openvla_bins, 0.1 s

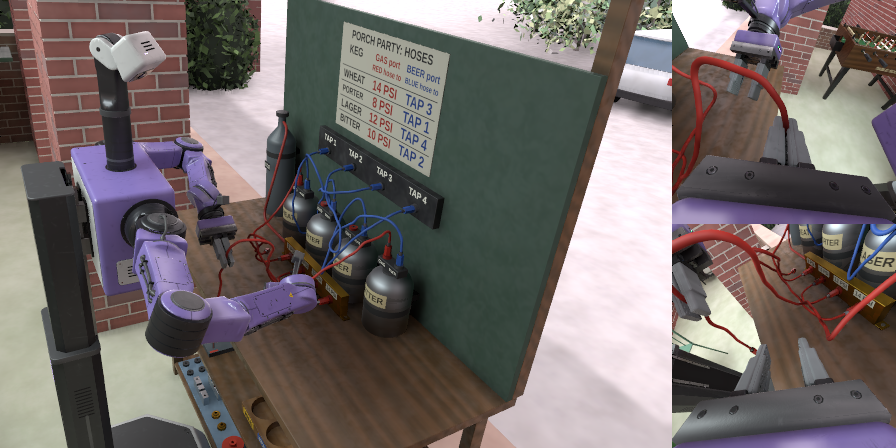R -152 175 1408, -33 10 94, 94 10 32, 40. L -278 96 1423, 38 82 -43, -87 16 -47, 7. Base. Camera 984, 8 -89 -45

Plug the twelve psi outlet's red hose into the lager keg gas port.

119 134 134 140 124 122 109 134 117 123 123 129 127 0 128 128 128
